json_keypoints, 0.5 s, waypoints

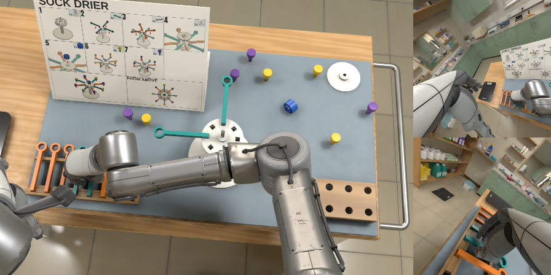R 674 -138 53, -1 0 -100, 71 71 0, 18, tips 16 33 134, 25 67 136, 7 68 136, -12 68 132. L 559 -49 483, 0 0 -100, -100 0 0, 104, tips 9 10 133, 25 -112 135, 6 -113 135, -11 -113 131. Base. Camera 258 -165 1165, 27 -23 -94, -64 -77 1
{"right": {"points": [674.5, -138.2, 173.4, 660.6, -151.3, 53.4, 687.2, -124.5, 53.4], "thumb": [15.7, 33.4, 134.4], "index": [25.4, 67.2, 135.8], "middle": [6.8, 67.6, 135.5], "ring": [-11.7, 67.6, 131.7]}, "left": {"points": [559.1, -49.6, 602.9, 497.1, -49.4, 483.0, 620.8, -49.3, 482.8], "thumb": [8.8, 9.9, 133.1], "index": [24.9, -112.5, 134.8], "middle": [6.5, -112.6, 135.3], "ring": [-11.4, -113.2, 131.3]}, "base": [0.0, 0.0, 0.000]}

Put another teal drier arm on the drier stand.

{"right": {"points": [673.8, -138.2, 164.2, 660.3, -151.7, 44.3, 687.3, -125.2, 44.2], "thumb": [15.6, 33.2, 134.6], "middle": [6.8, 67.4, 135.1]}, "left": {"points": [558.7, -49.4, 603.0, 496.7, -49.3, 483.1, 620.4, -49.2, 483.0]}, "base": [0.0, -0.1, 0.000]}
